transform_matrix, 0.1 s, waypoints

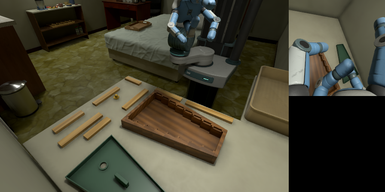R 532 132 361, 57 61 -55, 70 -71 -8, 59, tips 0 -39 157, 107 0 151, 0 39 157, 24 0 110. Base. Camera 973 308 507, -59 -51 -63, -64 76 -1
matrix: 0.439 0.697 0.567 0.532 0.338 -0.713 0.614 0.132 0.832 -0.078 -0.549 0.361; gripper: 0.059; thumb: 0.000 -0.039 0.157; index: 0.107 0.000 0.151; middle: 0.000 0.039 0.157; ring: 0.024 0.000 0.110
base: 0.000 0.000 0.000

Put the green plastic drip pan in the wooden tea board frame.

matrix: 0.542 0.560 0.627 0.642 0.269 -0.822 0.502 0.133 0.796 -0.104 -0.596 0.338; gripper: 0.060; thumb: 0.000 -0.039 0.158; index: 0.106 0.000 0.151; middle: 0.000 0.040 0.158; ring: 0.024 0.000 0.104
